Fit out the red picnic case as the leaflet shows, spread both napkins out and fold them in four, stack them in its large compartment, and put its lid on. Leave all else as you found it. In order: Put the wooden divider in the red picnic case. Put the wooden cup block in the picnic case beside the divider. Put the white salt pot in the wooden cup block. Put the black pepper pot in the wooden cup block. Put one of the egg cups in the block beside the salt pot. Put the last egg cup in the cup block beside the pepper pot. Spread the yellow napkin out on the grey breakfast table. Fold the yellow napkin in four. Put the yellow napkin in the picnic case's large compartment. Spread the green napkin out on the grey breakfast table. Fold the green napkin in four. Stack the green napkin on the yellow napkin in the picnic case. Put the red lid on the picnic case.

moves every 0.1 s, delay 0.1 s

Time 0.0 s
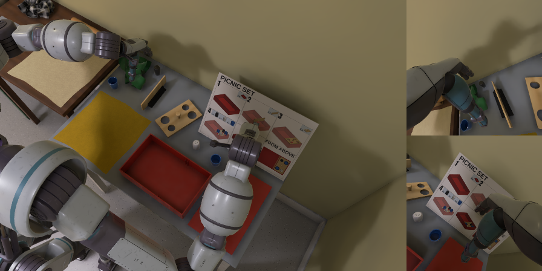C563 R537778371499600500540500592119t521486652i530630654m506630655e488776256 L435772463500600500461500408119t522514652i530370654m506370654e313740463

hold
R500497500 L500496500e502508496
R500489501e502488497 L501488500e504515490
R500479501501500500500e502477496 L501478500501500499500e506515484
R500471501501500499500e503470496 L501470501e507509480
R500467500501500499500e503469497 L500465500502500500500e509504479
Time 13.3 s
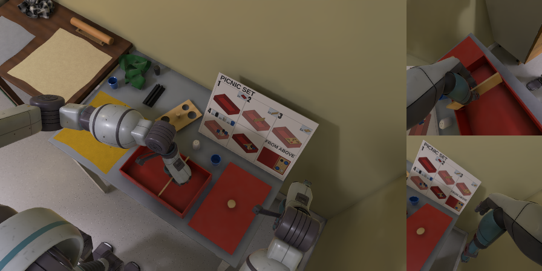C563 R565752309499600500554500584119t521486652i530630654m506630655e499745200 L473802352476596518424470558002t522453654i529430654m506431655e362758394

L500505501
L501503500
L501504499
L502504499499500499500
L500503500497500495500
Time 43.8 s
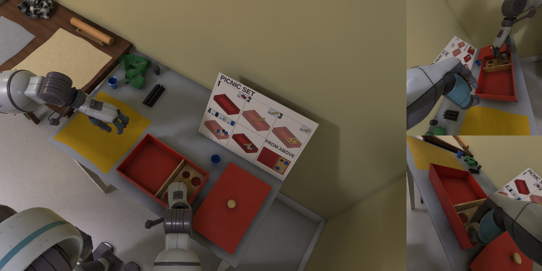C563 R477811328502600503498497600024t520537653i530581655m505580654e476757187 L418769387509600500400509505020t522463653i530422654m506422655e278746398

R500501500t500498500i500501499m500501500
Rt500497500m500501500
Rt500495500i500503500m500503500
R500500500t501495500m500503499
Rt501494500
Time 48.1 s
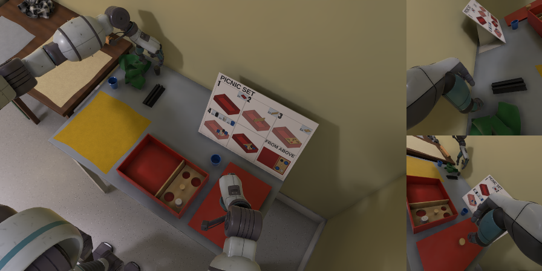C563 R520769322500600508498492600032t521532653i530584654m505584655e497729183 L444795488501600498401501516029t522476653i522408654m509446593e343734417

L503503513
hold
hold
hold
L500512499
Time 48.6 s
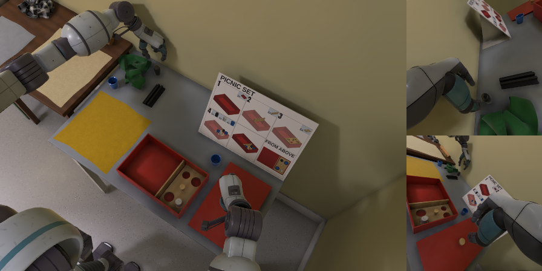C563 R520769322500600508498492600032t521532653i530584654m505584655e497729183 L445796492500600500401500516029t522476653i522408654m509446593e347732417

L500525498
L500536497
L500535499
L500528501
L500521500
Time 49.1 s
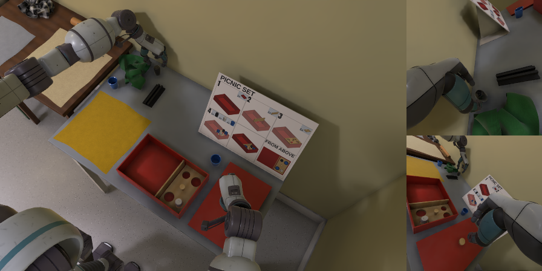C563 R520769322500600508498492600032t521532653i530584654m505584655e497729183 L445809492500600500401501516029t522476653i522408654m509446593e352735414

L500511500
hold
hold
hold
Lt500497500i500503500
Lt500493500i501506500
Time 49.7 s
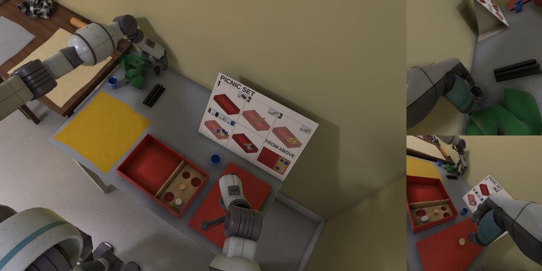C563 R520769322500600508498492600032t521532653i530584654m505584655e497729183 L445814492500600500401500516029t522476653i522408654m509446593e354735414

Lt500490500i501509500
Lt500489500i501510500
Lt499500500i500501500
Lt500497499i500504499m500500498
Lt501494498i501506498m500501496
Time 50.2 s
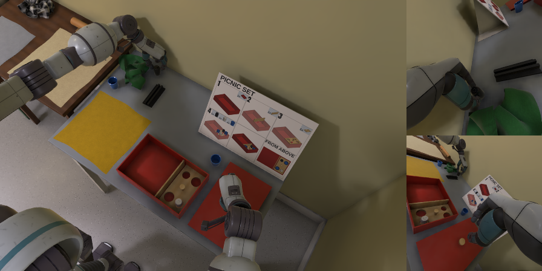C563 R520769322500600508498492600032t521532653i530584654m505584655e497729183 L445814492500600500401500516016t521467653i523417655m509446593e354735414

Lt501492499i501508499
Lm500500496
Lt500494499m500500496
L500493500t500492498i501508498m500500496e495496504
L500480500t500491498m500500496
